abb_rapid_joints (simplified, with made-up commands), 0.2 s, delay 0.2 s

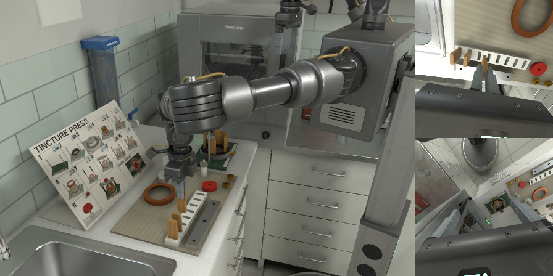R joints 141 7 -88 119 -67 47 -147, 315 -20 1386, 0 0 -100, 0 100 0, 110. L joints 100 73 -119 117 -71 -6 -33, 379 477 1038, 0 0 -100, 26 -97 0, 8. Torso joints 909. Base. Camera -175 1094 1650, 53 -71 -46, -80 -60 0
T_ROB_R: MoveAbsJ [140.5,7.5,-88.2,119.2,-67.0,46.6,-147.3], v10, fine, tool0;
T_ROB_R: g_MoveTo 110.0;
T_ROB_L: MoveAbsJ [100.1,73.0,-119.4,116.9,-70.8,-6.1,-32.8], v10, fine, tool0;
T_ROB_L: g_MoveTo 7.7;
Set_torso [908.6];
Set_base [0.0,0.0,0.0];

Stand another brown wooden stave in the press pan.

T_ROB_R: MoveAbsJ [140.6,7.5,-88.0,119.3,-67.0,46.7,-147.0], v20, fine, tool0;
T_ROB_L: MoveAbsJ [102.2,59.9,-115.1,117.7,-74.2,-1.4,-27.3], v300, fine, tool0;
T_ROB_L: g_MoveTo 0.0;
Set_base [-0.1,0.0,0.0];
